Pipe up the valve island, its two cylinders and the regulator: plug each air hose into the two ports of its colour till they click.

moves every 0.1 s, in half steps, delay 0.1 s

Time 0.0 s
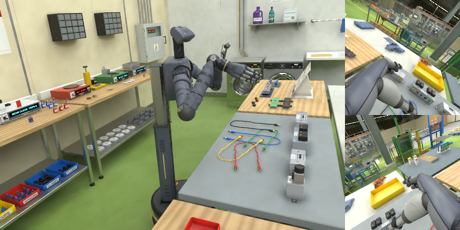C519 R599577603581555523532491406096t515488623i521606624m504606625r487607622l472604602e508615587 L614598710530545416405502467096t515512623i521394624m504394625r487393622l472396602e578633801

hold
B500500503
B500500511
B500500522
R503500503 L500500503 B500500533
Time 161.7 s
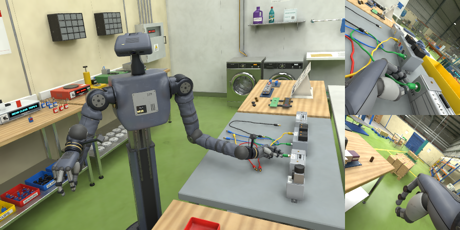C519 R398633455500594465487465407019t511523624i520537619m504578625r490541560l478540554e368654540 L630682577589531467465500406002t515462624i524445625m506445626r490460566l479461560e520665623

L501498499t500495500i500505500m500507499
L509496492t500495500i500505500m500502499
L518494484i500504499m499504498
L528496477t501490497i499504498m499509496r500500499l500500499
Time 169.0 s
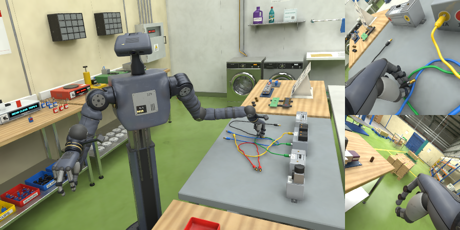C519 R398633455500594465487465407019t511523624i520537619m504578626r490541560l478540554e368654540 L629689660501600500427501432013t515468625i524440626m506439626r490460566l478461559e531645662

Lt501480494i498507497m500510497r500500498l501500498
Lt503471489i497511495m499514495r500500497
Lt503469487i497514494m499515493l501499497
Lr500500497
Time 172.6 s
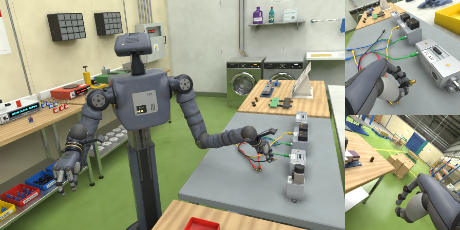C519 R398633455500594465487465407019t511523624i520537619m504578625r490541560l478540554e368654540 L609675557534593484458500409010t514465624i524442626m507439626r490457555l478458551e529661595

hold
hold
hold
hold
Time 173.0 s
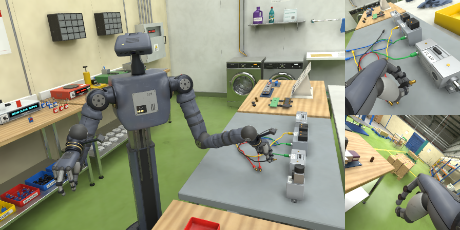C519 R398633455500594465487465407019t511523624i520537619m504578625r490541560l478540554e368654540 L609675557534593484458500409010t514465624i524442626m507439626r490457555l478458551e529661595

Lt505471487m499516492
hold
hold
hold
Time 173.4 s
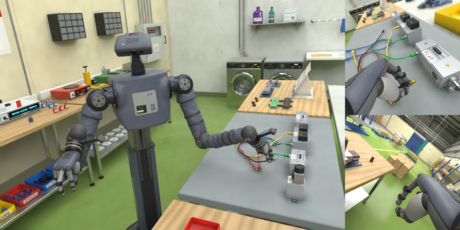C519 R398633455500594465487465407019t511523624i520537619m504578625r490541560l478540554e368654540 L609675557534593484457500409010t514465624i524442626m507439626r490457555l478458551e529661595

hold
hold
hold
hold
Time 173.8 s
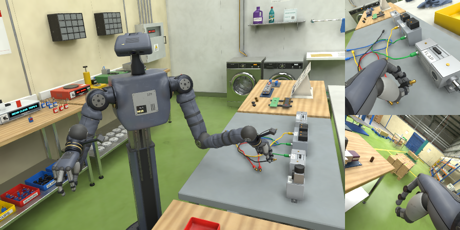C519 R398633455500594465487465407019t511523624i520537619m504578625r490541560l478540554e368654540 L609675557534593484457500409010t514465624i524442626m507439626r490457555l478458551e529661595

hold
hold
hold
hold
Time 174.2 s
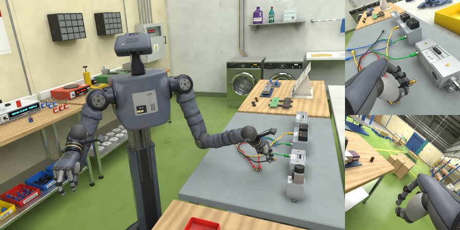C519 R398633455500594465487465407019t511523624i520537619m504578625r490541560l478540554e368654540 L609675557534593484458500409010t514465624i524442626m507439626r490457555l478458551e529661595

hold
L514508495504496510500
L527516488508492523500
L532518487509490530500
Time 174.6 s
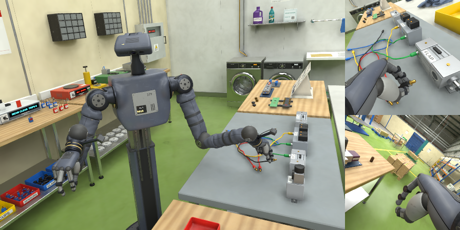C519 R398633455500594465487465407019t511523624i520537619m504578625r490541560l478540554e368654540 L610676557531594486459500409010t514465624i524442626m507439626r490457555l478458551e531660594

L530514488512488530500t506471487e545460439
L529508487512488530500e539452431
L526506487512488530500e539444431
L526504487510490526500e539442439
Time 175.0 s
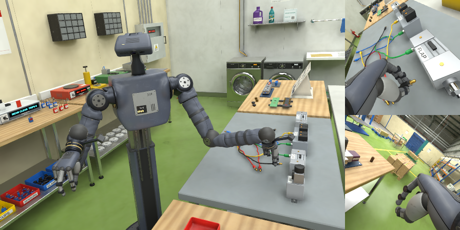C519 R399633455500594465487465407019t511523624i520537619m504578625r490541560l478540554e368654540 L615679554510599495467499406010t515465624i524441626m507439626r490457555l478458551e540651581

L524502488509492519500e534446452
L516502493507496510500e521466472
hold
hold
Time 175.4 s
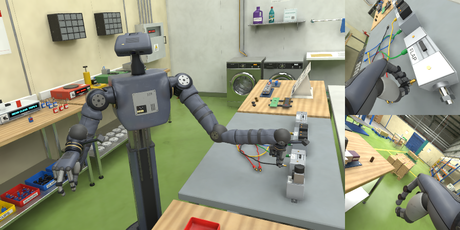C519 R399633455500594465487465407019t511523624i520537619m504578626r490541560l478540554e368654540 L620680552495600502472501404010t516465624i524441626m507439625r490457555l478458551e547641570

L500498500499500499500
hold
L506500495497506500500t503471488i497515494m498515493
L512500492497512500500
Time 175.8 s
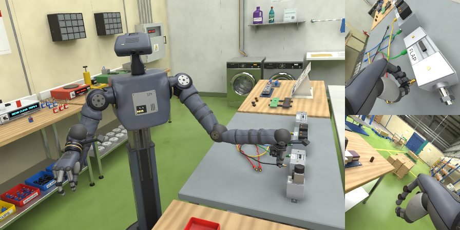C519 R398633455500594465487465407019t511523624i520537619m504578625r490541560l478540554e368654540 L620680552495600502472501404010t516465624i524441626m507440625r490457555l478458551e547641570

L514498492500510500500
L514498492
L516500491
L516500488
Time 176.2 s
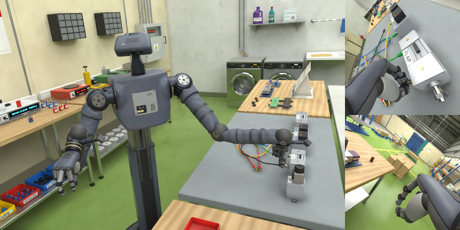C519 R398633455500594465487465407019t511523624i520537619m504578626r490541560l478540554e368654540 L622680550495600502466500406010t515465625i523441626m506440625r490457555l478458551e549639570

L516500488
L517500486
hold
L510500490
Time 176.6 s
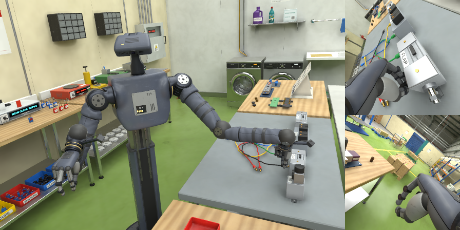C519 R398633455500593464487465407019t511523624i520537619m504578626r490541560l478540554e368654540 L625680549495600502467500406009t513465624i523441626m505440626r490457555l478458551e552635568

hold
hold
L504500496t503485495i499508497m500508497
L500498500497500494500t501500500i500501500m500501500
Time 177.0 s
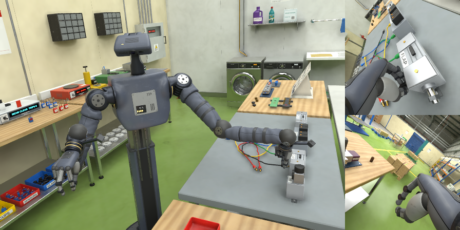C519 R398633455500593465487465407019t511523624i520537619m504578625r490541560l478540554e368654540 L625680549495600502467500406009t513464624i523441626m505439626r490457555l478458551e552635568

L493502504491500478500t500501500i500498500m500499500
L484504507484500460500t500502500i500497500m500497500
L476506509479500446500t500503500i500496500m500496500
L471506510477502434500t501507499i500495499m500495499r500501502l500501501
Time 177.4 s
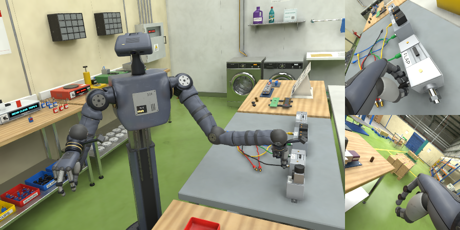C519 R398633455499594465487465407019t511523624i520537619m504578625r490541560l478540554e368654540 L624680549516599494467500406015t513467625i523437626m505436626r490457555l478458551e544644572

L474506510474502428500t501505499i500497499r500502506l501503503e411578586
L477508511474500428500t502503500m501500500r500501504l500501504e441562610
L480512511474500431500i501500500r500503504l500501503e470544623
L481512509474502431500m501502500r500501505l501500506e493526619
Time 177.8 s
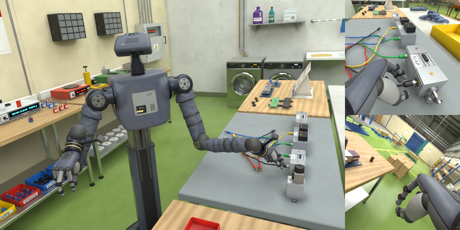C519 R398634455500594465487465407019t511523624i520537619m504578625r490541560l478540554e368654540 L620681551562575477466500406024t514472624i523434625m506433626r490458560l478460554e527660590

L478514509476502430500e498512598
L477514508475500435500e491506563
L484510504483500458500r500500502l500500501
hold
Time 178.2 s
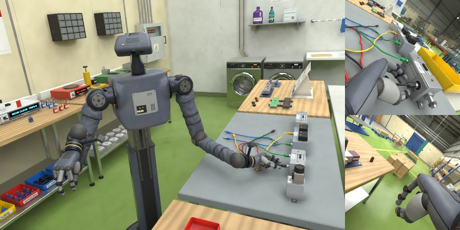C519 R398633455500594465487465407019t511523624i520537619m504578626r490541560l478540554e368654540 L617682552588533467465500406023t515472624i524434625m507435625r490460565l479460559e525664611

Lr499500502
hold
hold
hold
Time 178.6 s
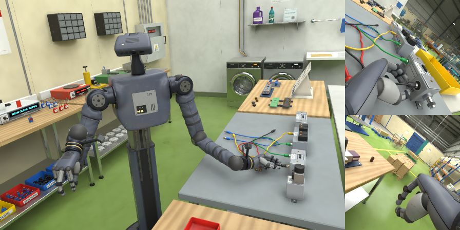C519 R398633455500594465487465407019t511523624i520537619m504578625r490541560l478540554e368654540 L617682552589530467465500406023t515472624i524434625m507435625r490460567l479461559e525664611

hold
L504500499t500496500i500504500m500504500
L507502499t500495500m500505500r501500500
Lt500495500i500505500m500505500
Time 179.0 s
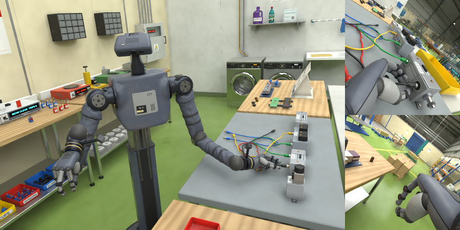C519 R398633455500594465487465407019t511523624i520537619m504578625r490541560l478540554e368654540 L617682552589531467465500406019t515470624i524436625m507437625r489460567l479461559e525664611

Lt500495500i500505500m500505500r500500499
Lt500495500i500505500m500505500
Lt500495500i500505500m500505500
Lt500495500i500505500m500506500
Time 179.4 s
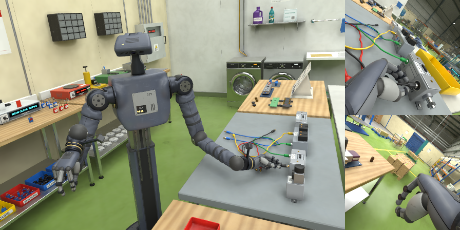C519 R398633455500594465487465407019t511523624i520537619m504578625r490541560l478540554e368654540 L618682552589531467465500406007t515464625i524442625m507443626r490460566l479461559e525664611

Lt500495500i500505500m500506500
Lt500495500i500505500m500506499
L503498497t500494500i500505500m500507499
L510496493t500493499i500506499m499503498
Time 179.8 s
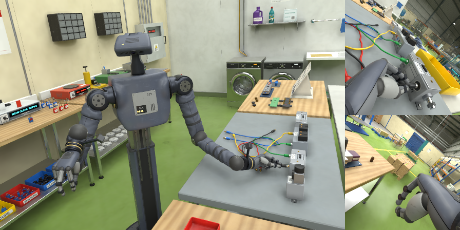C519 R398633455500594465487465407019t511523624i520537619m504578626r490541560l478540554e368654540 L617682552589530467465500406000t515461625i524447626m507446627r490460566l479461559e525664611

L519494488t502487496i498507498m499509496
L530496483t504468485i495514494m497518490r500500498l500500498
L540498479t504475489i496510495m498516492r500500497
L546500476t503481492i498508496m498514493l500500497
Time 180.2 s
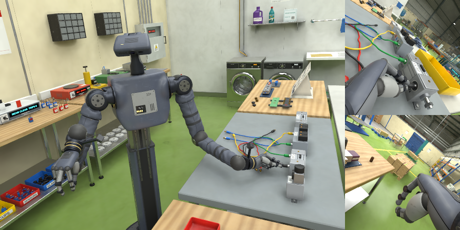C519 R398633455500593464487465407019t511523624i520537619m504578625r490541560l478540554e368654540 L619681551589531468466500406000t513458625i523450626m508445627r490460565l479461558e526664609

L553498469m497514494r500499498
L556498469t503482493m497513494r500499498
R514502492 L552500471
L539502483t505491497i497507497m501512495
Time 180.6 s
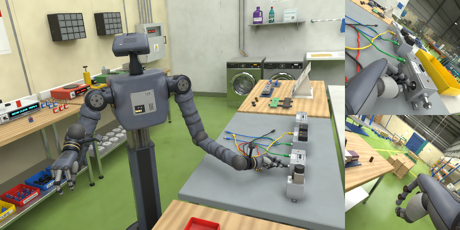C519 R396633456500593464487465407019t511523624i520537619m504578626r490541560l478540554e368654540 L620681550589532468467500406000t511455623i526448626m504444627r490459562l478461556e528663607

R517500495 L511512498501500501500t505496499i497506498m502511495l501500501
hold
L517512498m501512495r500500501
R504500499 Lt503496499i496509497
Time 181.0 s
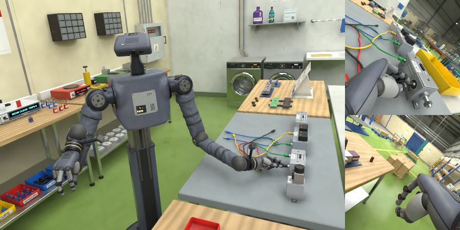C519 R398633455500594465487465407019t511523624i520537619m504578625r490541560l478540554e368654540 L619681550589532469467501406000t513453622i527445627m506442629r490459562l479461556e527664606

Lt503494499m499513494
L516506496t503496499i496508497m500512494
L514506498
L511506498
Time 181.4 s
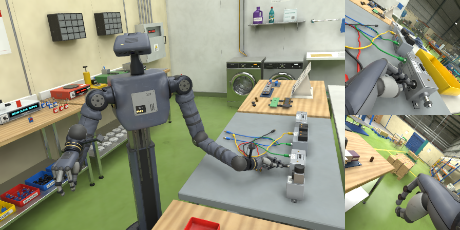C519 R398633455500594465487465407019t511523624i520537619m504578625r490541560l478540554e368654540 L619681550589532469467501406000t513453623i527446627m506443629r490459563l479461557e527664607

L510504499
L507504499t503494498i495509497m499513494
R501500499 L506504497
L504502499t503492498i495510497m499514494
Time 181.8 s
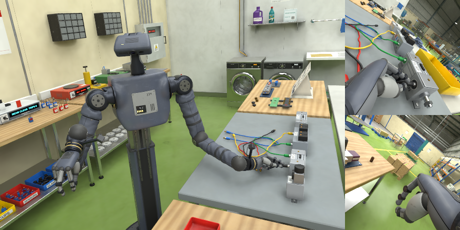C519 R398633455500594465487465407019t511523624i520537619m504578625r490541560l478540554e368654540 L619681550589532469467501406000t513454623i527445627m506443629r490459563l479461557e526664607

Lt503491497i495511496m499514493
L501502499t504489497m500514493r500500499
Lt504488496i496512496m500515493
Lt504487495i496513495m500515492l500500499
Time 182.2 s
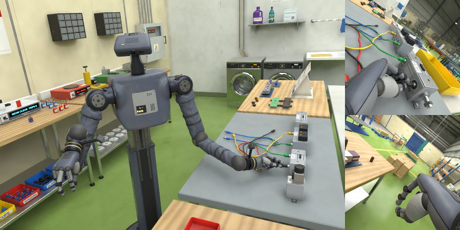C519 R398634455500594465487465407019t511523624i520537619m504578625r490541560l478540554e368654540 L619681550589532469467501406000t513453623i526445627m506443629r490459563l479461557e526664607

Lt504487494m499517491
L504500499500500503500m498516491
L504496499507500516500t502496497i496506497m499509493r500500501l500500501
L504492499515502530500t502512501i498493499m499495496r500500502l500500502
